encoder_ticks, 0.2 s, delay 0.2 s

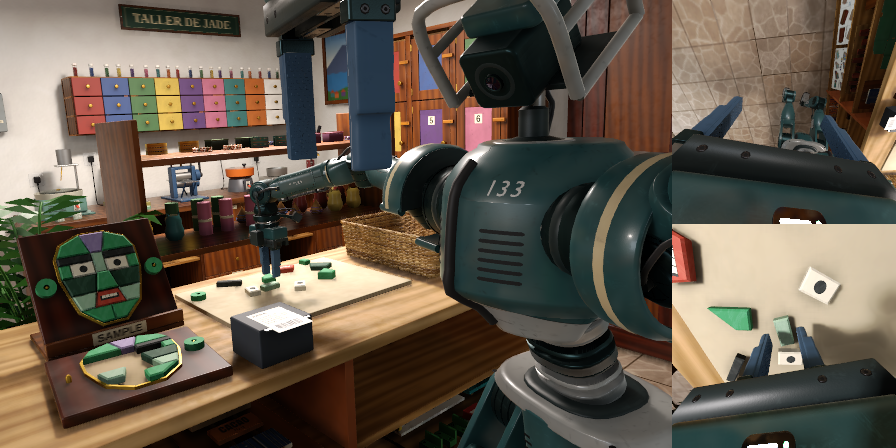R joints 46 101 -70 56 -71 76 114, 216 -759 60, 0 1 -100, -35 94 1, 35. L joints -28 141 58 82 134 -109 37, 408 252 423, 0 0 -100, 0 -100 0, 110. Torso joints 376. Base. Camera 528 572 438, -35 -92 -19, -93 36 -5
2577,3196,1257,2685,1245,2916,3339,35,1734,3657,2711,2978,3569,810,2469,110,376,0,0,2048

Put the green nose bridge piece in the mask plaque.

2573,3191,1239,2678,1258,2900,3325,35,1734,3658,2711,2978,3569,809,2469,110,376,0,0,2048
